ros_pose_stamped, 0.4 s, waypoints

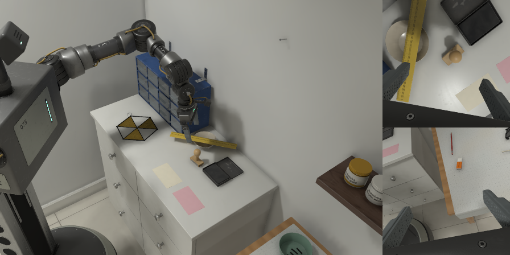R 492 -497 201, 49 57 -66, 68 -72 -12, 110. L 595 335 163, 21 -2 -98, -9 -100 0, 109. Camera 756 -822 1191, -11 75 -65, 99 16 2
right_pose: {position: {x: 0.4920, y: -0.4974, z: 0.2015}, orientation: {x: -0.856, y: -0.313, z: -0.360, w: 0.201}}
right_gripper: {position: 0.1100}
left_pose: {position: {x: 0.5955, y: 0.3352, z: 0.1629}, orientation: {x: 0.993, y: -0.046, z: 0.106, w: 0.007}}
left_gripper: {position: 0.1094}

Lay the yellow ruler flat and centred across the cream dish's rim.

finished: true
